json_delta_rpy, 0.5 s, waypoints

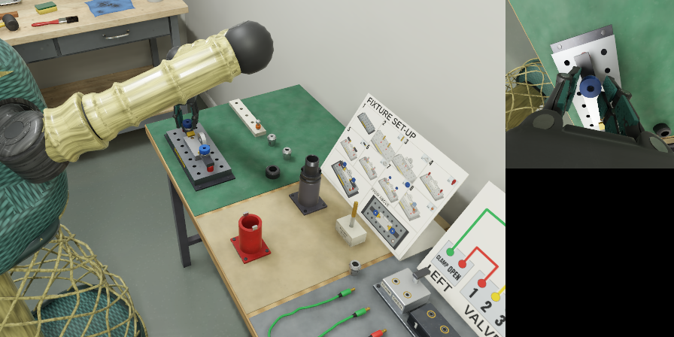R 635 -60 950, 0 -1 -100, 57 -82 0, 41. Camera -216 -1115 1894, 57 50 -66, 66 -75 0

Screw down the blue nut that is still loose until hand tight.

{"arm": {"position": {"x": 0.8, "y": -0.1, "z": 0.7}, "rotation": {"roll": -0.1, "pitch": 0.0, "yaw": -16.0}, "grip": 0.21}}
